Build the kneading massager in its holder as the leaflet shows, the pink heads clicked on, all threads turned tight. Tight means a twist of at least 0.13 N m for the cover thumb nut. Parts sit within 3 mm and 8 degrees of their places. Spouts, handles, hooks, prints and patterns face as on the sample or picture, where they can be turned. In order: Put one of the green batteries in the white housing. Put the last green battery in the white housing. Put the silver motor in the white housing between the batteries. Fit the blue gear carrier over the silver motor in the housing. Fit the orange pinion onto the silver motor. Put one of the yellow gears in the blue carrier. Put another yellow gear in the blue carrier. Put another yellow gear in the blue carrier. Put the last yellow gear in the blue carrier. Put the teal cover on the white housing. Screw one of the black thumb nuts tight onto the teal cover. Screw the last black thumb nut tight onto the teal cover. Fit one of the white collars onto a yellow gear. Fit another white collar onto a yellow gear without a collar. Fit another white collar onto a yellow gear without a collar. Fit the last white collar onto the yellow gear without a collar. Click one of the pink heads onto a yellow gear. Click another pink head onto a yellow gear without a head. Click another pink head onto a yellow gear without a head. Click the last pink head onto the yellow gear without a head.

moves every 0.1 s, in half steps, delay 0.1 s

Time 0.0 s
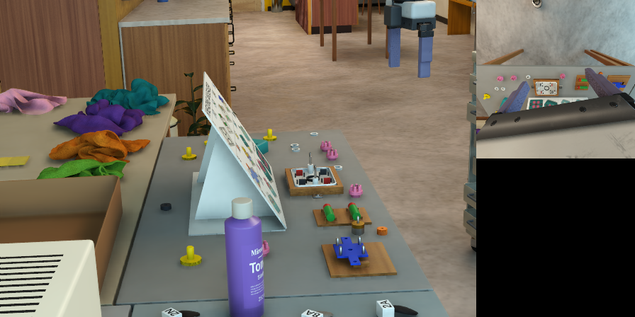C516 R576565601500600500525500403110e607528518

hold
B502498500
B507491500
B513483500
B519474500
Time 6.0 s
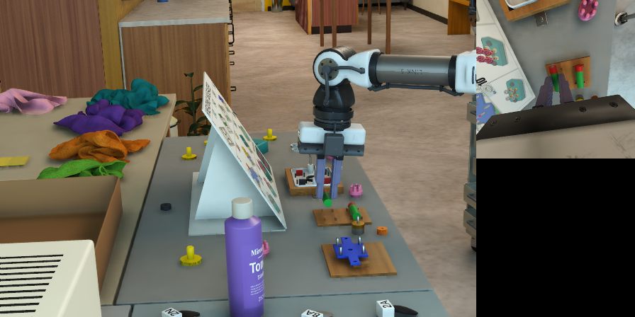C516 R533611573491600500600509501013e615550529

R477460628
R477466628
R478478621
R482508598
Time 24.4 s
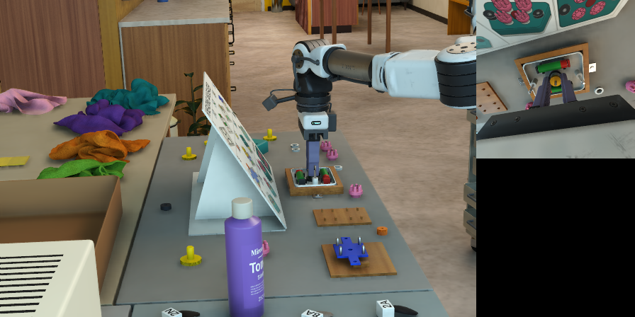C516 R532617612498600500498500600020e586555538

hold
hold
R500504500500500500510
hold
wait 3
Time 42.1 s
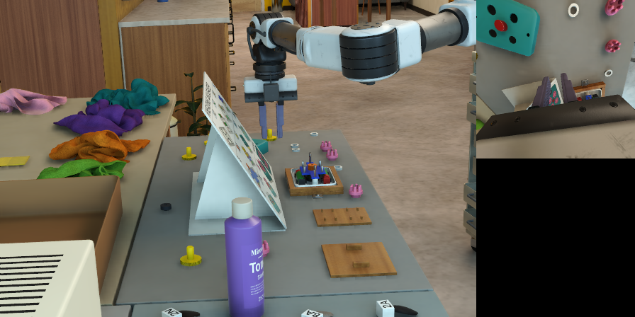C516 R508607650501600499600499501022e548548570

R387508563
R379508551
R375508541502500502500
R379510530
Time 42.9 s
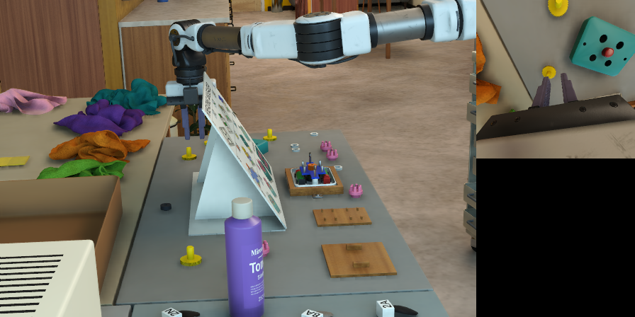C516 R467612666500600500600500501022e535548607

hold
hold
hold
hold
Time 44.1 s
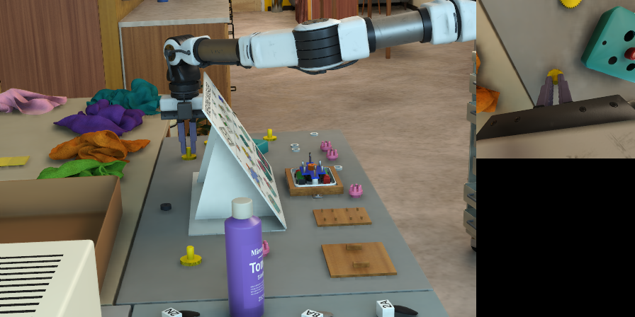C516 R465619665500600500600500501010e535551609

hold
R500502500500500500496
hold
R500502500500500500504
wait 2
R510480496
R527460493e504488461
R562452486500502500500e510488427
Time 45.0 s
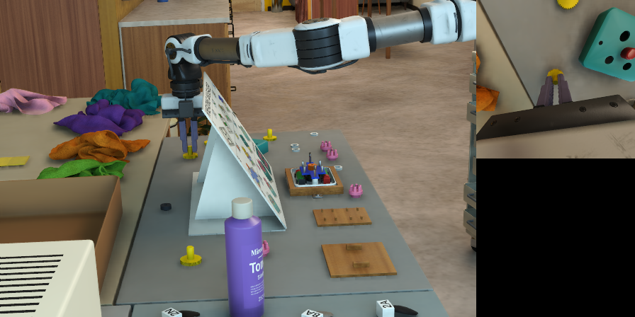C516 R466616665499600500600501501010e535550608

R598464480e521498405
R621472470500502500500e531500392
R630480462500502498500e537500394
R628484450500504498500
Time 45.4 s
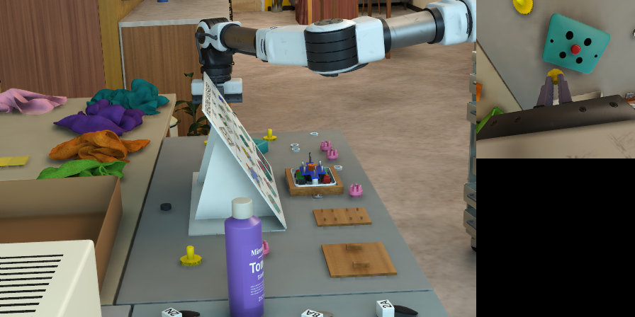C516 R490609659499600500600501499010e541549584

R620484442
R610484429500504498500
R599484415
R585486401499502496500
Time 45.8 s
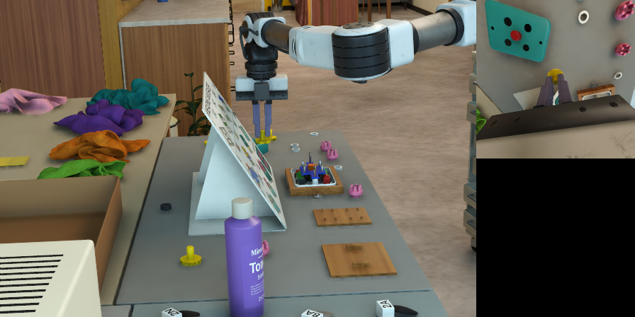C516 R510606648499600500600501497010e549548569

R573486391499502496500
R556490385500504498500e596502409
R542496388
R528510412500502498500
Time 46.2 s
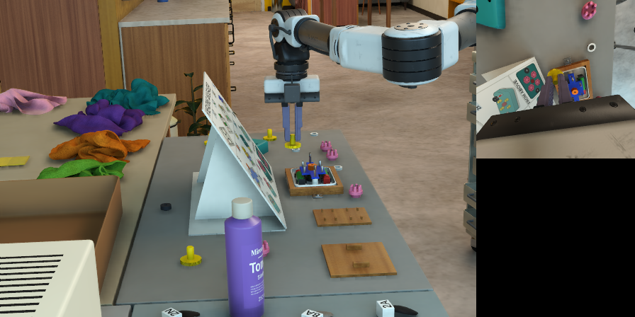C516 R525603623500600500600500495010e571548545

R517522444
R508518474
hold
R500500498
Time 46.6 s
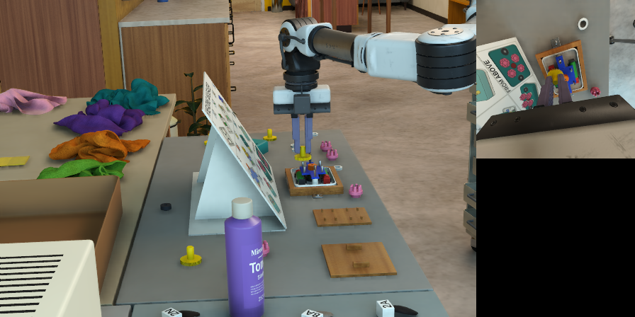C516 R527606616501600500600500494010e578549541

hold
R500502500
R500506500
R498510500
R498512500
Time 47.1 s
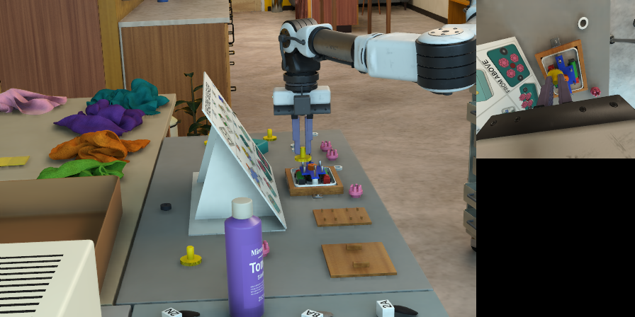C516 R527607616501600500600499494010e578549541

R500512500
R500512500
R500512500
R500512500
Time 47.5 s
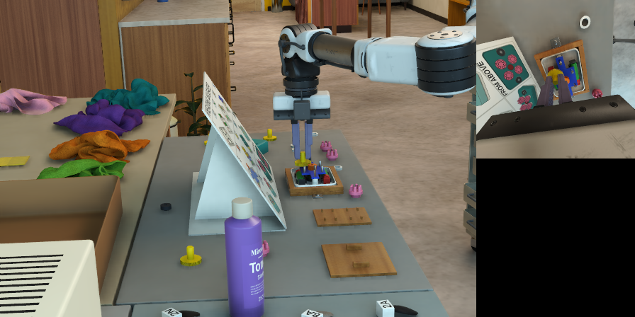C516 R527610616501600500600499494010e578550541

R500510500500500500510
hold
hold
hold
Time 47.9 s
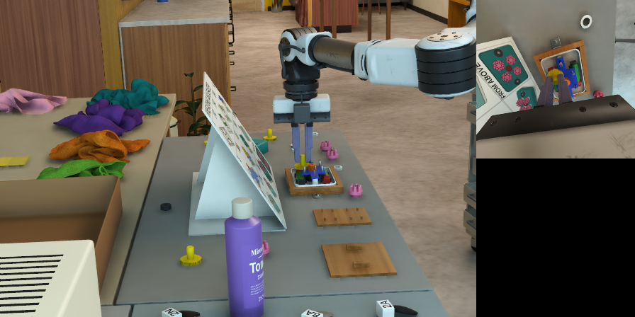C516 R527611616501600500600499494013e578551541

hold
hold
R500498500
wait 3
R499482504500500500503
R496466515
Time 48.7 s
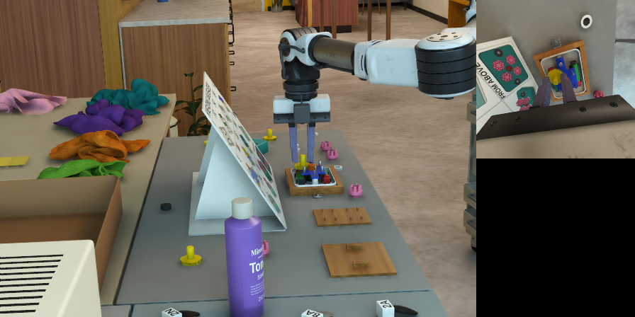C516 R527611616501600500600499494020e578550541

R492468548
R485484584
R482498612e409506572
R479504627e403514589
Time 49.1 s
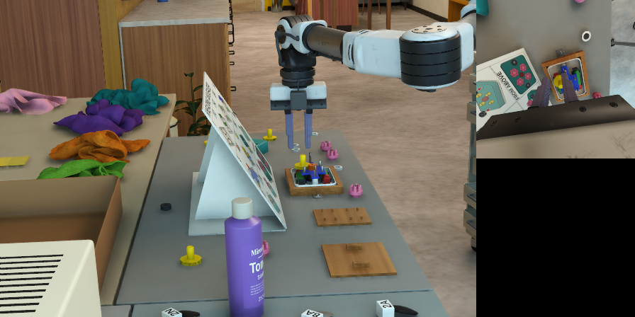C516 R525606628501600500600499494023e565548550

R478508635
R476508638
R478510637
R478508635
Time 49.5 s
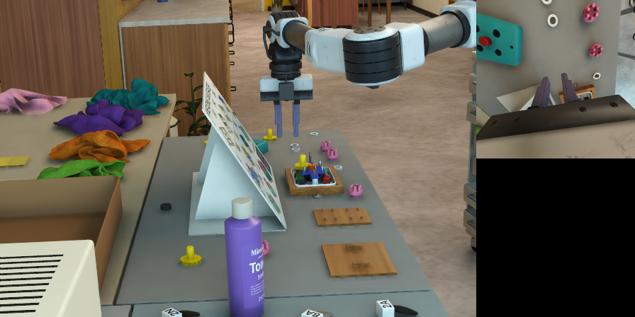C516 R520607655501600499600499494023e547550573

R478508635e443508623
R478508635e454508625
R479510629e465504619
R479510619e476502611
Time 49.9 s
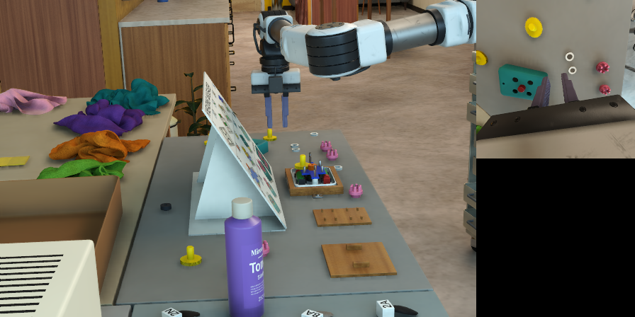C516 R516609683501600499600499494023e536550598

R484516590
R489522559
R492518526
hold
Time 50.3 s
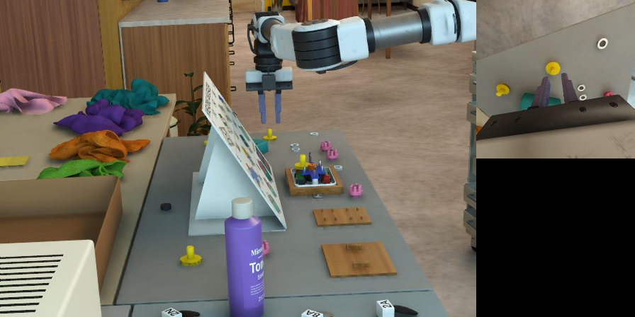C516 R513612699501600499600499494023e535552612

hold
hold
hold
hold
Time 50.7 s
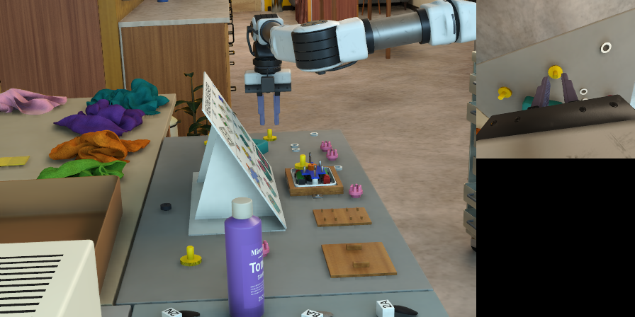C516 R513613699500600500600500494023e535552612

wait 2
R500512498
R500522498500500502500
R500528498
R500526500500500500484
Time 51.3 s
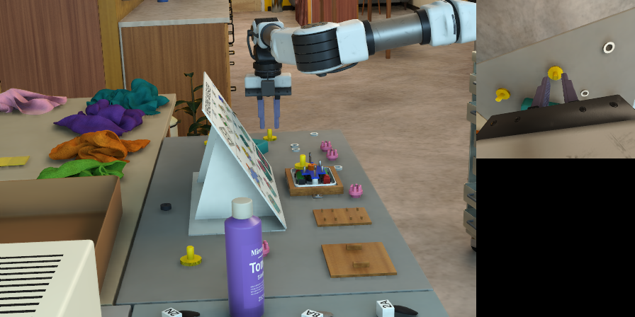C516 R513616699499600500600501494023e535553611

R500518502
R500510502
hold
hold
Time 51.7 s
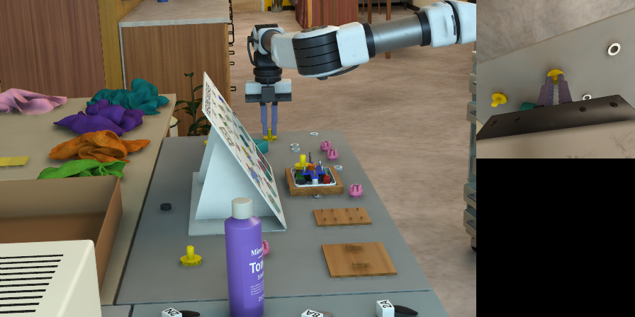C516 R513619699500600500600500494010e535555612

hold
R500502500500500500497
R500502500500500500497
R500502500500500500497
R500502500500500500497
R501500496500500500497
R504486485500500500497
R509472466500500500497
R517466432500500500497
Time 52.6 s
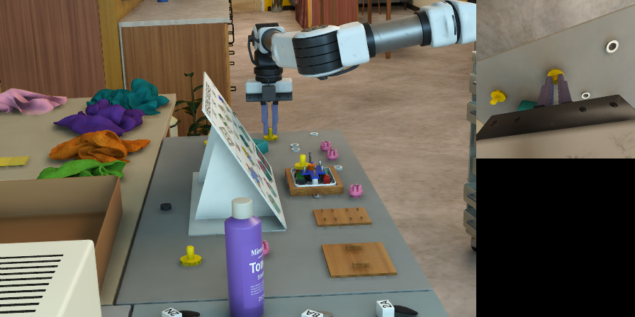C516 R514616696500600500600500494010e535553608

R526472400500500500497
R533474379500502500497e529498382
R536474372500502500497e540498376
R537474368500502500497
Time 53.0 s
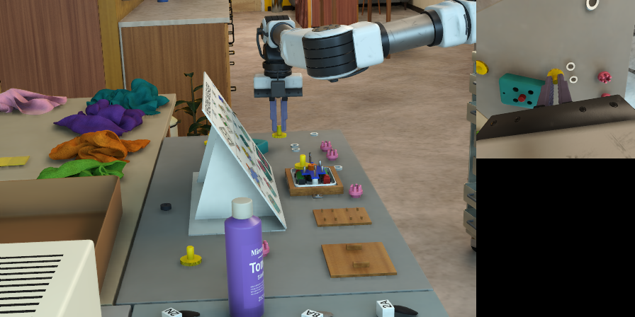C516 R520610674499600500600501493010e541552585

R537476366500502498497
R537476366498502498497
R535476369498502498497
R535476369500502498497
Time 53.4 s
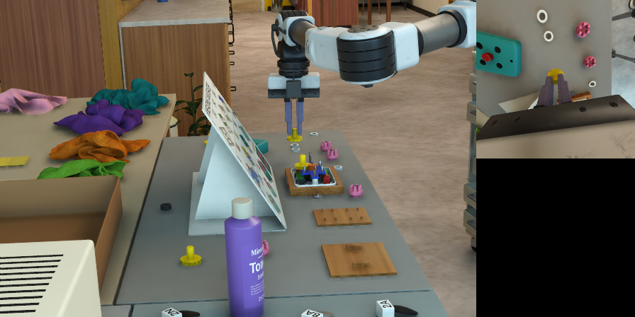C516 R527605647499600500600501492010e555549561

R535476369500500498497e604490396
R534484375500500500497e609498411
R532496387498502500497
R523516419498502498497
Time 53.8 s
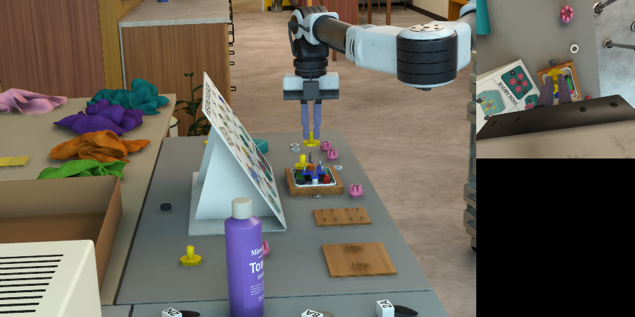C516 R534602622499600501600501491010e577547542

R512530451500500498497
R503524481500500500497
R501510494500500500497
R500500500498500500497
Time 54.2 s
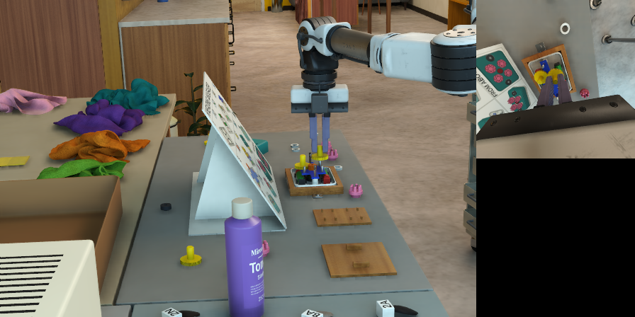C516 R536606616500600501600500491010e583549538

hold
hold
R500500500
R500504500
R500510500
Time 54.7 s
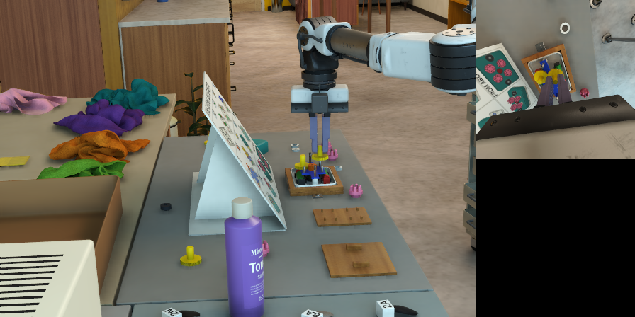C516 R536606616500600500600500491010e583549538

R500512500
R500512500
R500512500500500500497
R500512500500500500497
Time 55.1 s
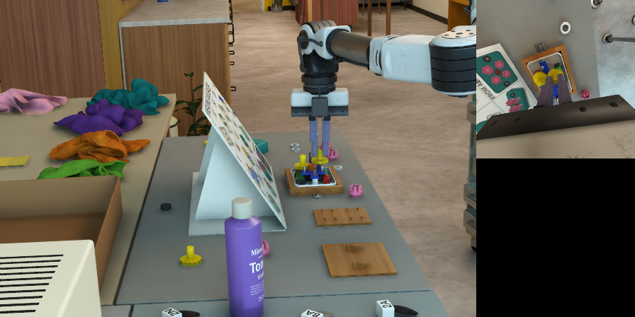C516 R536609616500600500600500491010e583550539

R500512500500500500497
R500510500500498500509
hold
hold
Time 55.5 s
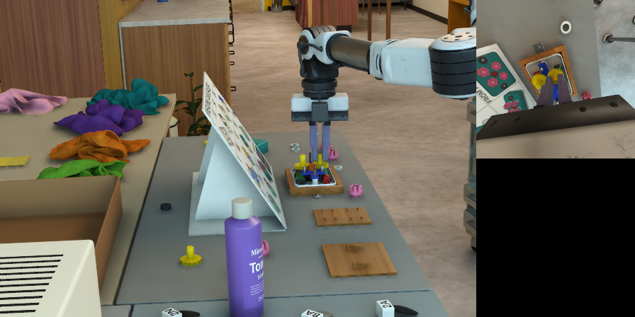C516 R536611616500600500600500492010e583551539

R500500500
hold
hold
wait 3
R497480505
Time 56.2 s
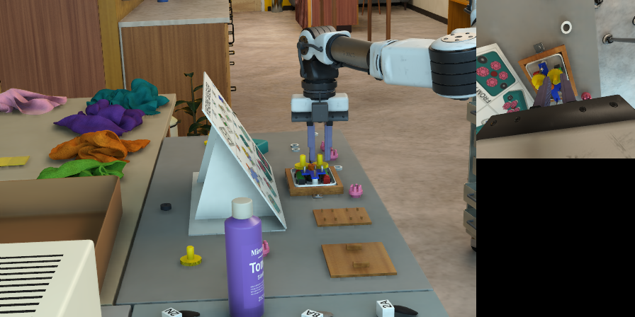C516 R536611616500600500600500492019e583551539

R492464512
R472466537
R452482565
R432496590e398504572
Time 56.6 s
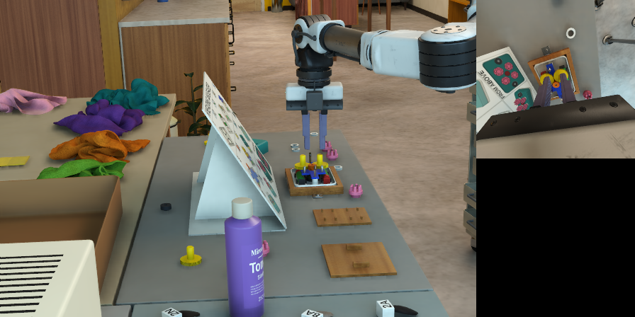C516 R531605623500600500600500492019e574548544

R424504602500500500503e395508586
R419506609e399508598
R417506611
R417508611
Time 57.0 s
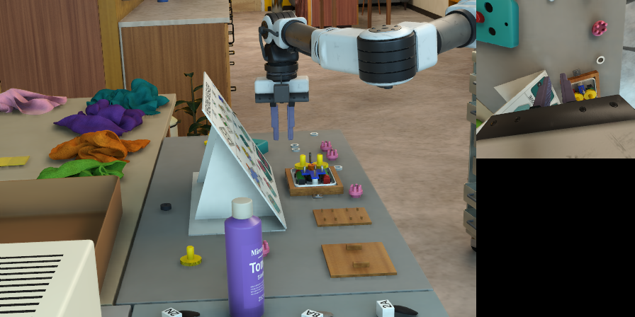C516 R515606644500600499600500492022e553549563

R417510611
R417508611
R417508611
R415508609
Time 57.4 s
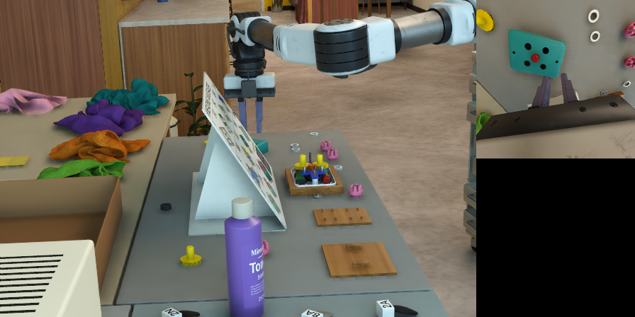C516 R500607664500600499600500492022e542548581

R417508609502500502500
R420508605
R427510597
R443518572
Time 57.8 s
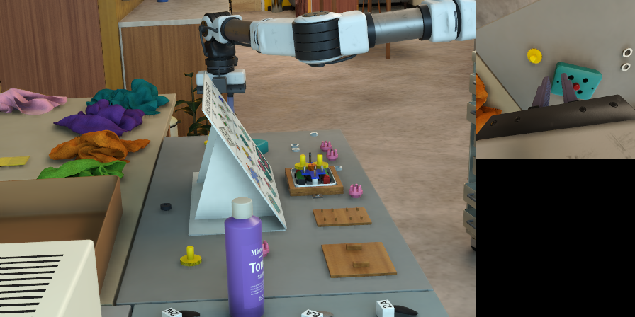C516 R483609686500600500600500492022e534547608

R463524547
R479518520
R491508506
hold
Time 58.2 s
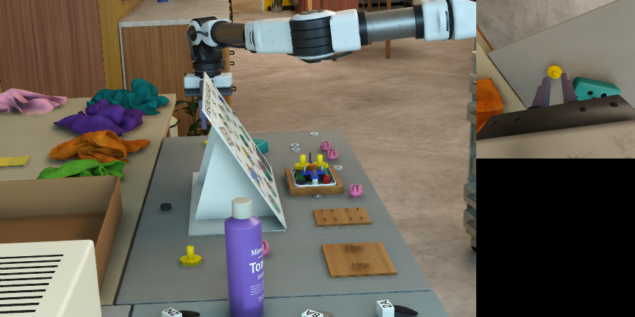C516 R477612694500600500600500492022e534548625

hold
R500512500
R500524500
R500530500
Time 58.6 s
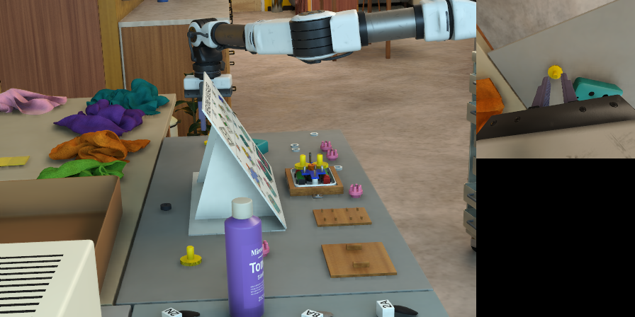C516 R477615694499600500600501492022e534549625

R498526500500500500485
R500518500
hold
R500502500
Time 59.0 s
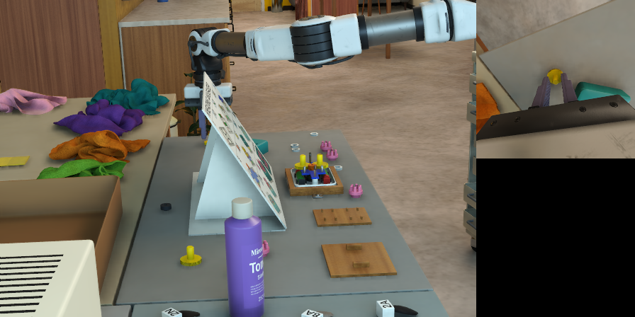C516 R476619694499600500600501492016e535551625

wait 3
R500500500500500500497
R500500500500500500497
R500500500500500500497
R500500500500500500497
R500496500
R503478495
R508458487e496488476
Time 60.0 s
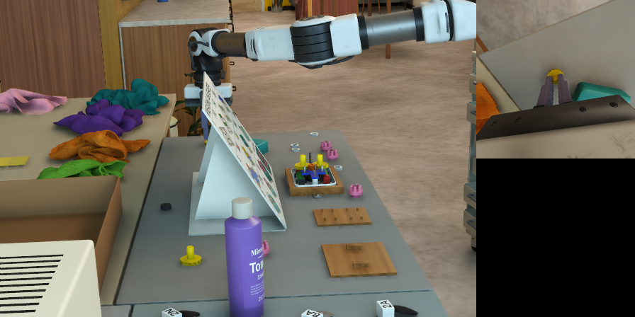C516 R476618694499600500600501492010e534550625

R525448465
R541450442
R557462418500502500500
R569474403
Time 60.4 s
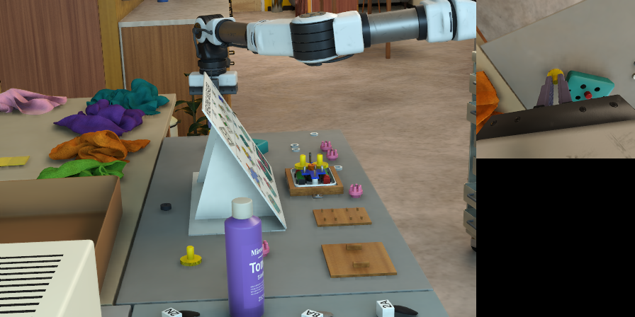C516 R482608686498600500600502492010e534547608

R576484394500502498500
R577488392
R575490390500502498500
R573490389500504498500e555504381
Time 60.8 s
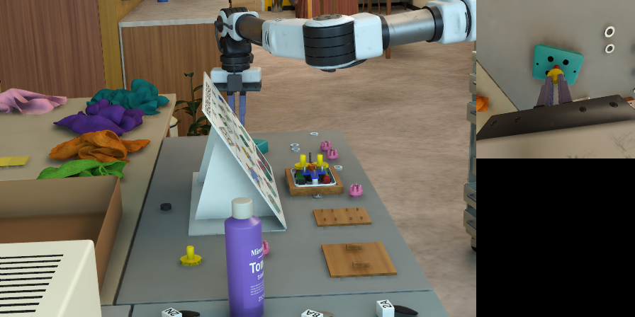C516 R498605665499600500600502490010e542547582

R568488387e563504388
R566488386e570502395
R564490384498502498500e578496398
R562490384e587500402
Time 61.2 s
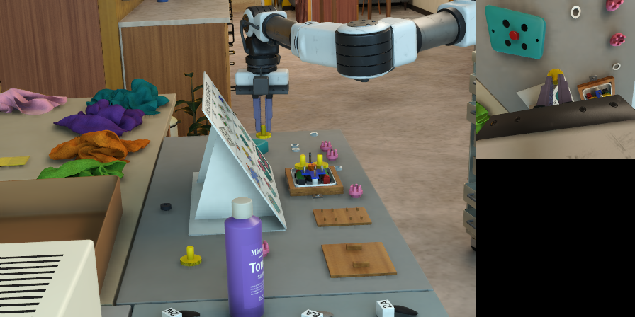C516 R512602642499600501599501489010e556547559

R557490381500502498500e594494409
R551490382500502498500e603494414
R546502387500502498500e603500426
R538512400e592504444
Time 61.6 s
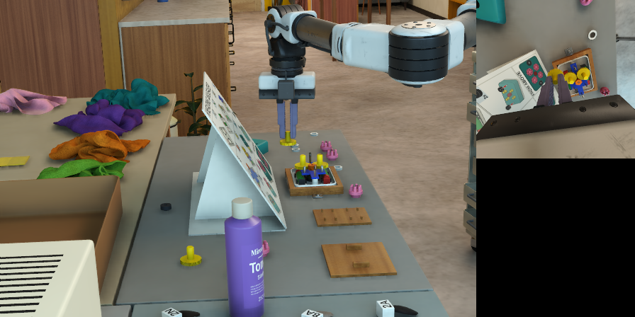C516 R523600619499600501599501487010e576546542

R525530433e565516465
R511534466
R504526489
hold
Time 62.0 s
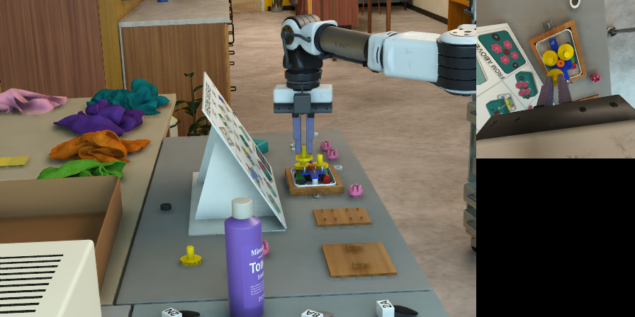C516 R527606607500600500599500487010e586549537

R500502500
hold
hold
R500504500
